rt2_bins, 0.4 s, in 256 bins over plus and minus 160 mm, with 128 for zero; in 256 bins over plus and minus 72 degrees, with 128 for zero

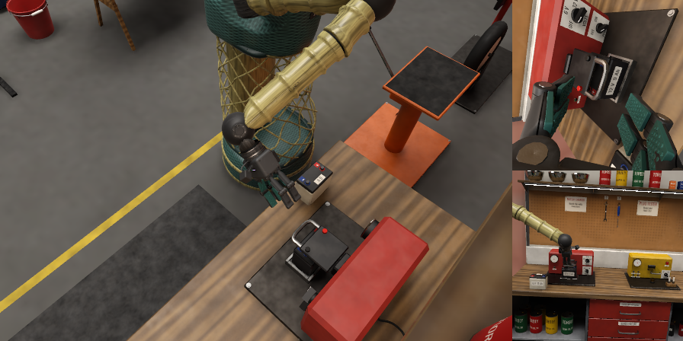R 649 -697 218, 75 -1 -66, -66 0 -75, 70. Camera 964 -1155 1171, -38 41 -83, 73 69 1

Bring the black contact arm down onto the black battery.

0 123 127 133 128 128 128 96
